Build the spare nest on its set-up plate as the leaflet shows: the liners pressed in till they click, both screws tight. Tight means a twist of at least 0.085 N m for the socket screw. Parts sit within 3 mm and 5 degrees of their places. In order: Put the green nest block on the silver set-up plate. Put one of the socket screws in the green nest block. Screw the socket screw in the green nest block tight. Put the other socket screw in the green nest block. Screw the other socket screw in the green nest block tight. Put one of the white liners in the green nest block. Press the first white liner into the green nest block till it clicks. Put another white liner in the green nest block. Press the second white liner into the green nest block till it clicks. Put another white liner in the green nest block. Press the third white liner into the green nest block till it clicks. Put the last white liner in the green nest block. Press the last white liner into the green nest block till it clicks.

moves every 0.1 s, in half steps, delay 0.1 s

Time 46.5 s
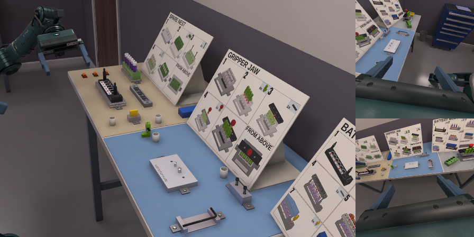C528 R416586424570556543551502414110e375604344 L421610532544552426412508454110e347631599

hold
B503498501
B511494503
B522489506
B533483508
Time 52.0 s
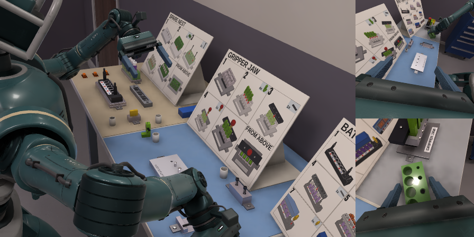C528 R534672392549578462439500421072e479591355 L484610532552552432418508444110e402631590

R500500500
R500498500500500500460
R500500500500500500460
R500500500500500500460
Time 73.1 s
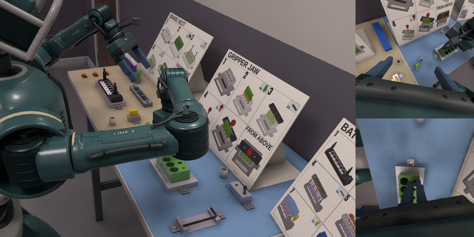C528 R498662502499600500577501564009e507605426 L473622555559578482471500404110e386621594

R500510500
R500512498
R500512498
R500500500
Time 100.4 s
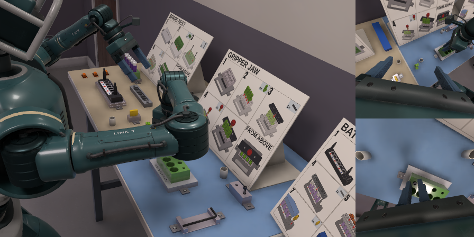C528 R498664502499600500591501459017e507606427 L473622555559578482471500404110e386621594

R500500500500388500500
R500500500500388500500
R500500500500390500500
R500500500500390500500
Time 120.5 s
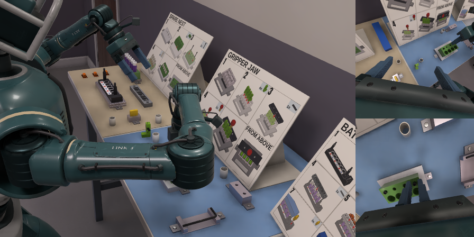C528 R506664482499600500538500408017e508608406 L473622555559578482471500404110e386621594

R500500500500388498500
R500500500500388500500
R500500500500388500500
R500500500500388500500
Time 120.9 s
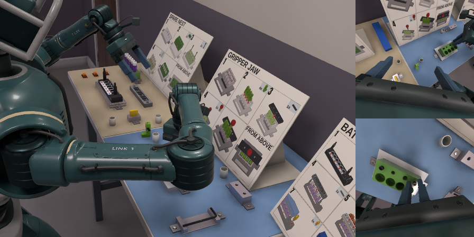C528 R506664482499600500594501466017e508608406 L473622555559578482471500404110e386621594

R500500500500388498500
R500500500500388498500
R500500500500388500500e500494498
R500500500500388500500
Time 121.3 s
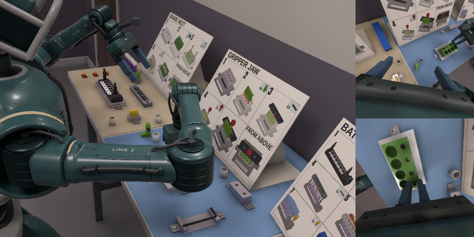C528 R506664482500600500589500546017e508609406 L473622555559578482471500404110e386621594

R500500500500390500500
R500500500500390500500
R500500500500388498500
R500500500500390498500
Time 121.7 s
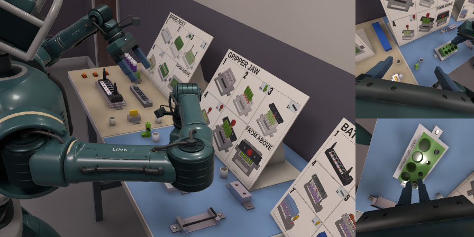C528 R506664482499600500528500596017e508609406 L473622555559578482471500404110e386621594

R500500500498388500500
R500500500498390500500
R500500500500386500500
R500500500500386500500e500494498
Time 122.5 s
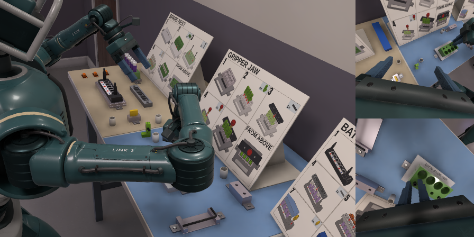C528 R506664482500600500403500524017e508609406 L473622555559578482471500404110e386621594

R500500500500494500500
R500500500500500500483
hold
hold
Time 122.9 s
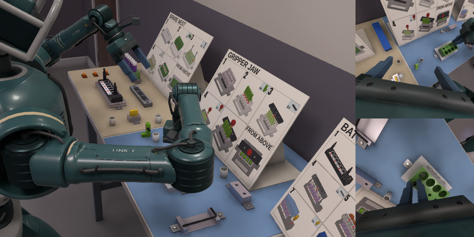C528 R506664482500600500402500517010e508610406 L473622555559578482471500404110e386621594

hold
R500500500500502500500
R500500500500536500500
R500500500500580500500
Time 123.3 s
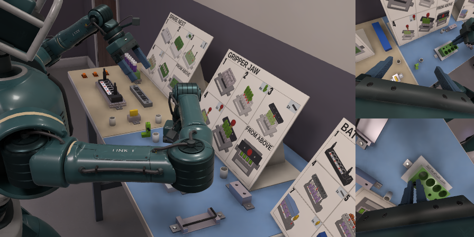C528 R506664482500600500402500521009e508610406 L473622555559578482471500404110e386621594

R500500500500606500500
R500500500500610500500
R502500500500610502500
R502500500500610502500
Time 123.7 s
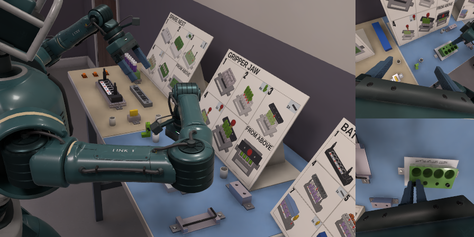C528 R506664482500600500443500582009e508610406 L473622555559578482471500404110e386621594

R502500500500614500500e500494500
R502500500500614500500
R502500500500612500500
R502500500500612500500
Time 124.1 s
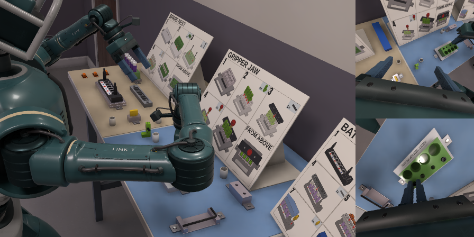C528 R506664482499600500522500598009e508609406 L473622555559578482471500404110e386620594

R502500498500610500500
R502500498500612500500e500494498
R502500498500612500500
R502500498500612500500
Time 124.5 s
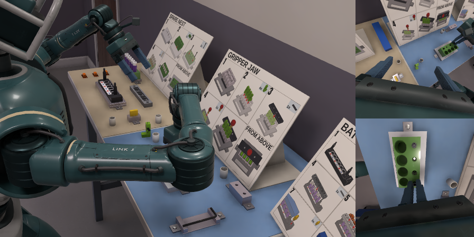C528 R506664482499600500586501550009e508609406 L473622555559578482471500404110e386620594

R502500498500612500500
R500500498500610500500
R500500498500612500500
R500500498498612500500e500494500
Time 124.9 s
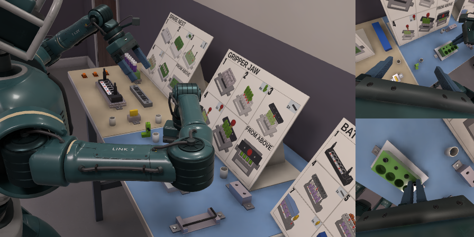C528 R506664482500600501596500471009e508609406 L473622555559578482471500404110e386620594

R500500498498610502500
R500500498500610502500
R500500498500610500500
R500500498500612500500e500494498
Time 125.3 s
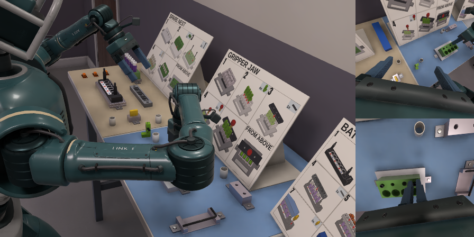C528 R506664482500600500544501410009e508608406 L473622555559578482471500404110e385620594

R500500498500612500500
R500500498500612502500
R500498500500612502500
R500498500500614502500e500494500
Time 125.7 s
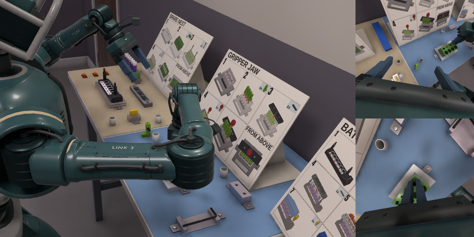C528 R506664482500600500464500407009e508608406 L473622555559578482471500404110e386620594

R500498500500612500500
R500498500500610500500
R500498500500576500500
R500498500500532500500
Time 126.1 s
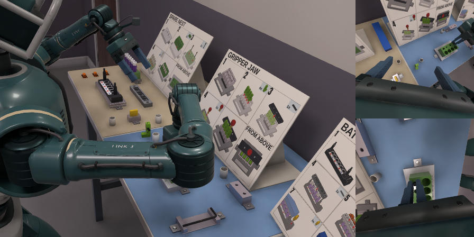C528 R506664482500600500408500460009e508607406 L473622555559578482471500404110e385620594

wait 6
R500496500
hold
hold
R500496500500500500510
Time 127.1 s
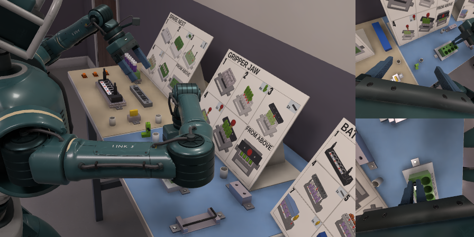C528 R506664482500600500406500466009e508607406 L473622555559578482471500404110e385620594

R500496500500500500508
hold
hold
R500502500500482500500
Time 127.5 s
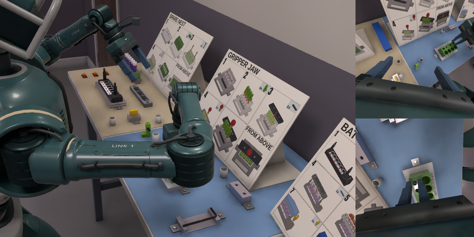C528 R506663482500600500406500466017e508607406 L473622555559578482471500404110e385620594

R500502500500440500500
R500500500500404500500
R500500500498392500500
R500500500500390500500e499496504
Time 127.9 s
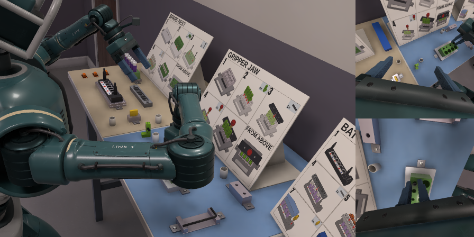C528 R506663482500600500433500426017e508607406 L473622555559578482471500404110e385620594

R500500500500388500500 Le506504499
R502498500500388498500
R500498500500388498500
R498504498500388500500
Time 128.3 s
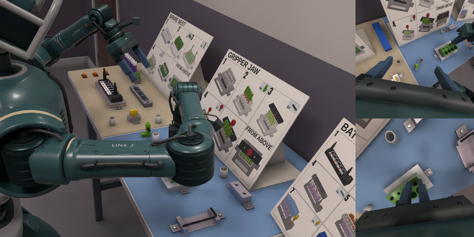C528 R507663482500600500509500400017e508606406 L473622555559578482471500404110e386620594

R500502500500390500500
R500500500500388500500
R500498500500390498500
R500500500500388498500
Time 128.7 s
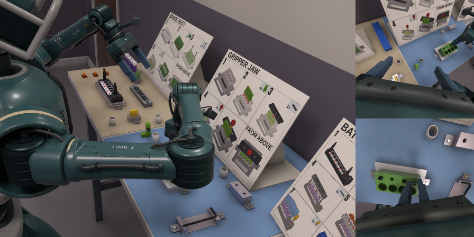C528 R506663482499600500579500439017e508607406 L473622555559578482471500404110e386621594

R500500500500388500500
R500500500500388500500
R500500500500388500500
R500500500500390500500
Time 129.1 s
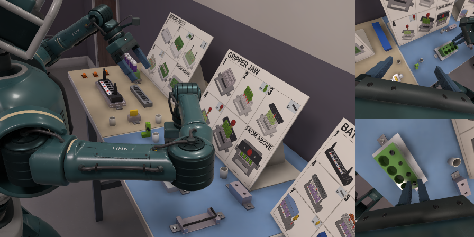C528 R506663482500600500599500517017e508608406 L473622555559578482471500404110e386621594

R500500500500388500500
R500500500500388500500
R500500500500388498500
R500500500500390498500e500496498
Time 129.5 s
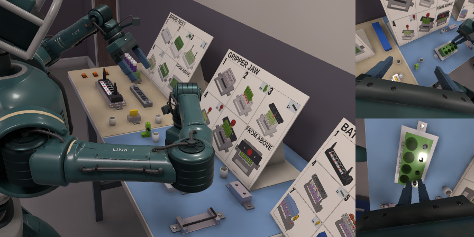C528 R506663482499600500555500583017e508609406 L473622555559578482471500404110e386621594

R500500500500388500500
R502500500500390500500
R500500500500390500500
R500500500500388498500
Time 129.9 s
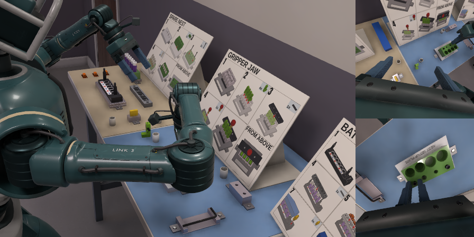C528 R507663482500600500477499597017e508609406 L473622555559578482471500404110e386621594

R500500500500388498500
R500500500498388498500
R500500500498390500500e500496500
R500500500500406500500
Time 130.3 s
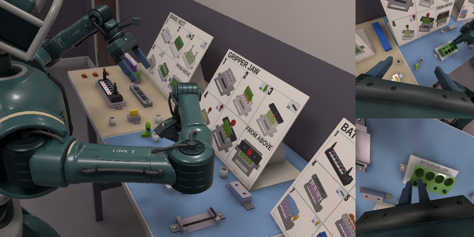C528 R506663482500600500413500549017e508610406 L473622555559578482471500404110e386621594

R500500500500446500500
hold
R500500500500498500500
R500500500500500500483
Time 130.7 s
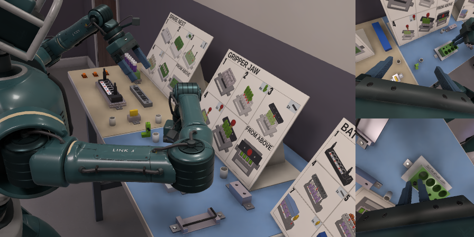C528 R506663482499600500402500517017e508610406 L473622555559578482471500404110e386621594

hold
hold
hold
R502500500500518500500
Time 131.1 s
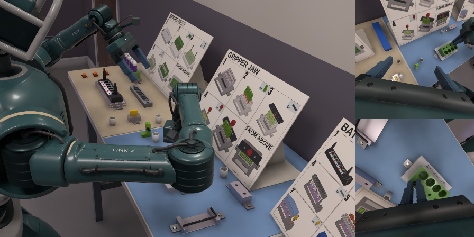C528 R506663482499600500401499517009e508610406 L473622555559578482471500404110e386621594

R502500500500560500500
R502500500500596500500
R502500500500610500500
R502500500500612500500
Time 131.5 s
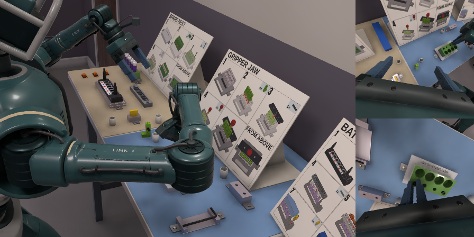C528 R506663482499600500421500562009e508610406 L473622555559578482471500404110e386621594

R502500500500610500500e500492498
R502500500500612500500
R502500500500612500500
R502500500500612500500
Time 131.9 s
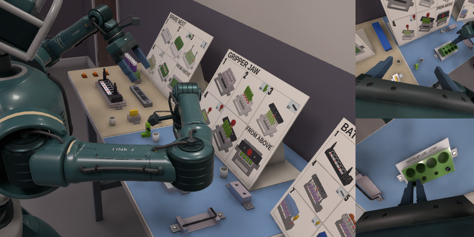C528 R506663482499600500491500600009e508609406 L473622555559578482471500404110e386621594

R502500500500612500500
R502500500500612500500
R502500500500610500500
R502500500500612500500
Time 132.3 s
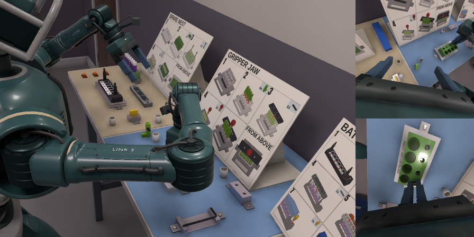C528 R506663482499600500567501574009e508609406 L473622555559578482471500404110e386621594

R502500500500612500500e500492498
R502500500500612500500
R502500500500614500500
R502500500500610500500
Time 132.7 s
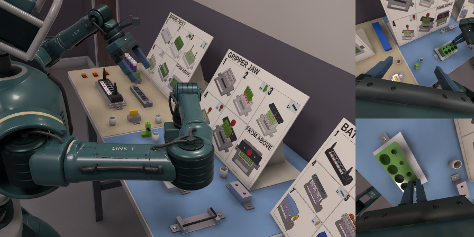C528 R506664482499600500600501502009e508608406 L473622555559578482471500404110e386621594

R502500500500612500500
R500498500500612500500
R500498500500612500500
R500498500500612500500
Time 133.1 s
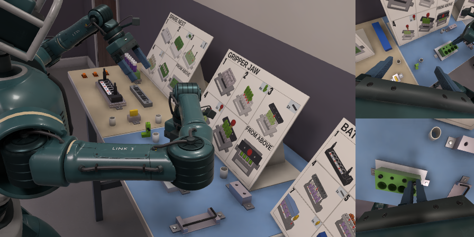C528 R506664482499600500569500428009e508608406 L473622555559578482471500404110e386621594

R500498500500612500500e500490498
R500498500500610500500
R500498500500612500500
R500498500500612500500
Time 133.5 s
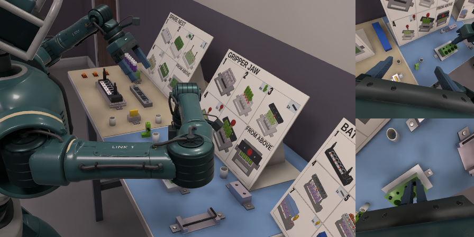C528 R506664482500600500493500400009e508607406 L473622555559578482471500404110e386621594

R500498500500610500500
R500498500500610500500
R500498500502610500500
R500498500502594500500
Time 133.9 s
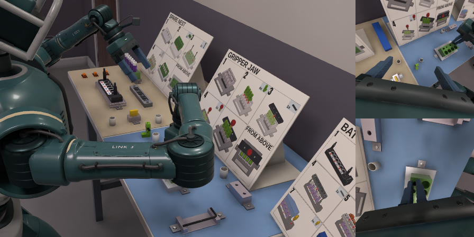C528 R506664482500600500423500437009e508607406 L473622555559578482471500404110e386621594

R500498500500554502500
hold
hold
R500498500500500500510
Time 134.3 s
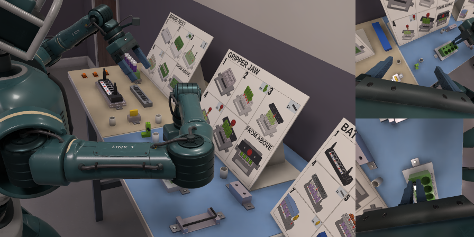C528 R506664482499600500406499466009e508607406 L473622555559578482471500404110e386621594

R500498500500500500508
hold
hold
R500502500500496500500
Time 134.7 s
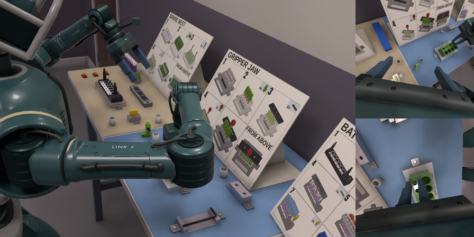C528 R506663482499600500406499466017e508607406 L473622555559578482471500404110e386621594

R500500500500462500500e500496498
R500500500500420500500
R500500500500396498500
R500500500500388498500
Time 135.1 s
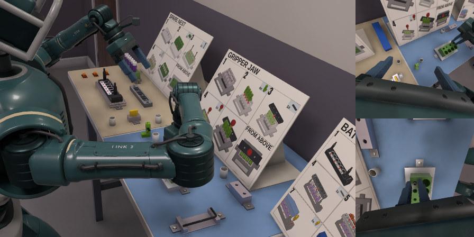C528 R507663482499600500426500433017e508607406 L473622555559578482471500404110e386621594

R500500500500388500500
R500500500500388500500
R500500500500388500500e500494498
R500500500500388498500
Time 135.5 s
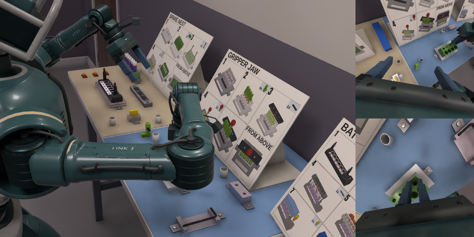C528 R506663482499600500498500400017e508608406 L473622555559578482471500404110e386621594

R500500500500388498500
R500502500500390500500
R500500500500390500500
R500500500500388500500
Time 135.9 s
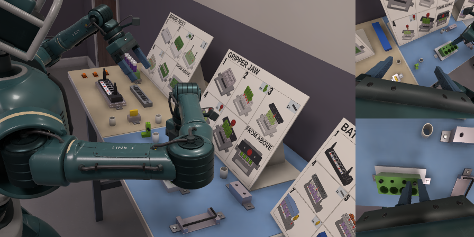C528 R506664482500600500572500431017e508608406 L473622555559578482471500404110e386621594

R500500500500388500500
R502500500500390498500
R500500500500388498500
R500500500500388500500
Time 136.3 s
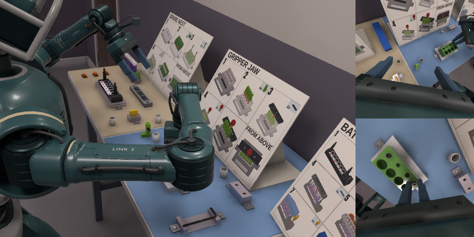C528 R507663482500600500600500506017e508609406 L473622555559578482471500404110e386621594

R500500500500388500500e500494498
R500500500500388500500
R500498500500388500500
R500500500500390500500
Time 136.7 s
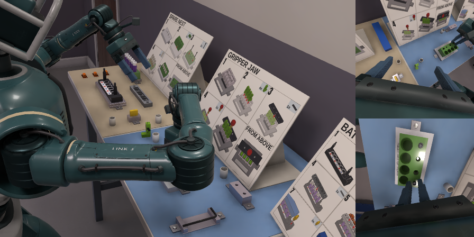C528 R506663482500600500563500578017e508608406 L473622555559578482471500404110e386621594

R500500500500390500500
R500500500500390498500
R500500500500388498500
R500500500500388500500
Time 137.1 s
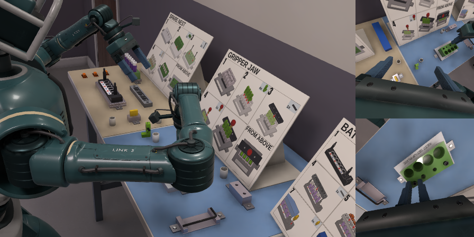C528 R507663482500600500487500599017e508609406 L473622555559578482471500404110e386621594

R500500500498388500500
R500500498498388498500e500496500
R500500500500390498500
R500500500500390500500
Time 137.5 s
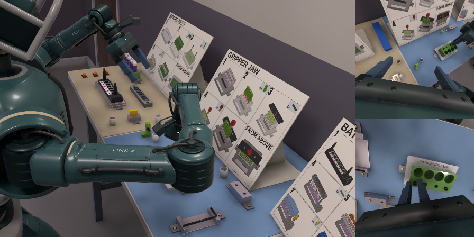C528 R506663482500600500419500558017e508610406 L473622555559578482471500404110e386621594

R500500500500424500500
R500500500500468500500
hold
R500500500500500500483
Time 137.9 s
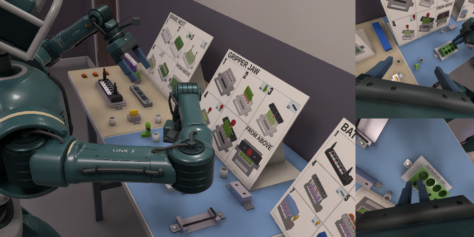C528 R506663482500600500401500517017e508610406 L473622555559578482471500404110e386621594

hold
hold
hold
R500500500500504500500
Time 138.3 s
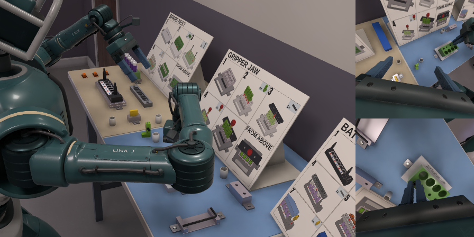C528 R506663482500600500401500517008e508610406 L473622555559578482471500404110e386621594

R500500500500538500500
R500500500500580500500
R500500500500604500500
R502500500500612500500e500492498
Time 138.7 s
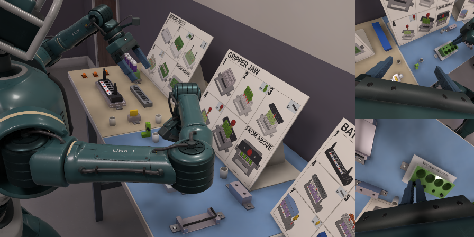C528 R506663482500600500415500553008e508610406 L473622555559578482471500404110e386621594

R502500500500610500500
R502500500500612502500
R502500500500612502500
R502500500500612500500
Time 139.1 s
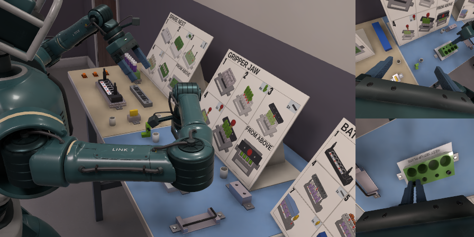C528 R506663482499600500482500598008e508609406 L473622555559578482471500404110e386621594

R502500500500610500500
R502500500500612500500
R502500500500612500500
R502500500500612500500e500492498
